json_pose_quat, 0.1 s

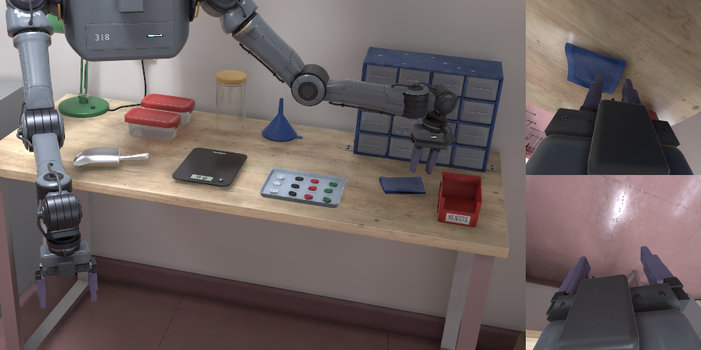R 613 -215 777, 0 0 -100, 0 -100 0, 94. L 281 781 839, -2 -13 -99, 17 98 -13, 37. Base. Camera 2020 -244 1749, -86 27 -44, 28 96 5
{"right": {"position": [0.613, -0.215, 0.777], "rotation": [0.000, -1.000, 0.000, 0.000], "gripper": 0.094}, "left": {"position": [0.281, 0.781, 0.839], "rotation": [0.005, -0.085, -0.994, 0.065], "gripper": 0.037}, "base": [0.000, 0.000, 0.000]}

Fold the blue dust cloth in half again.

{"right": {"position": [0.612, -0.215, 0.777]}, "left": {"position": [0.284, 0.780, 0.826], "rotation": [0.006, -0.102, -0.993, 0.065]}}
